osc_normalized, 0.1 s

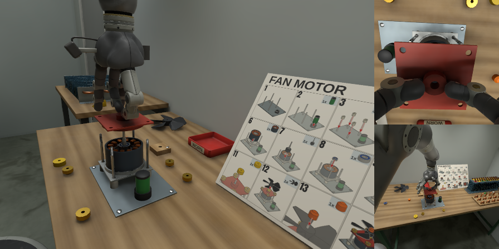R 447 -408 963, 1 3 -100, 13 99 3, 24, tips 0 -27 158, 30 96 176, 0 20 160, -30 100 174. Camera 223 -852 1111, 66 67 -33, 73 -69 5

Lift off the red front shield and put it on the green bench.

[0.004, 0.084, 0.044, 0.000, 0.000, 0.000, 0.88, 0.000, 0.000, 0.000, 0.000, 0.000, 0.000, 0.000, 0.000, 0.000, 0.000, 0.000, 0.000]
